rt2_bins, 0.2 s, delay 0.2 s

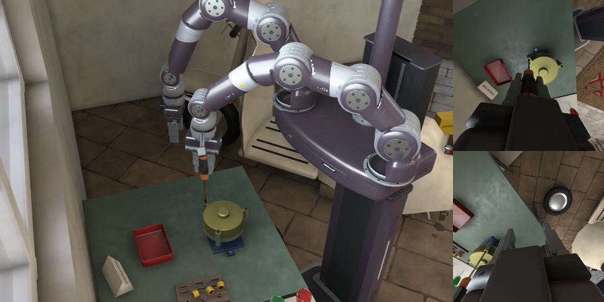R 341 -431 202, 0 0 -100, -66 -75 0, 60. L 383 -193 244, 0 -1 -100, -70 71 -1, 30. Base. Camera 979 790 1246, -44 -64 -63, -83 56 0

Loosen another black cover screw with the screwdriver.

0 128 128 128 128 128 128 92 128 129 128 128 129 220 200 128 128 128
